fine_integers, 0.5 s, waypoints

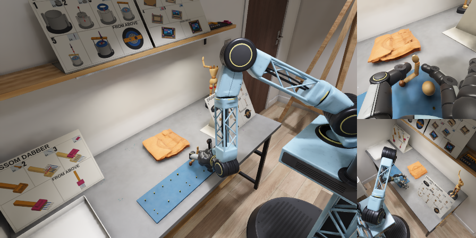R 551 346 65, 87 -19 -46, -33 -92 -23, 24, tips 0 -25 176, 30 124 157, 0 22 178, -30 125 157. Base. Camera -63 919 880, 66 -49 -57, -63 -78 -6
55113,34620,6466,-25859,6343,-16245,2382,0,-2486,17563,3034,12438,15696,0,2226,17792,-3034,12502,15667,0,0,0

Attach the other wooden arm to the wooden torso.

55023,34617,6444,-25863,6336,-16227,1376,0,-1976,17561,3034,12440,15693,0,1617,17794,-3034,12610,15624,-18,0,1
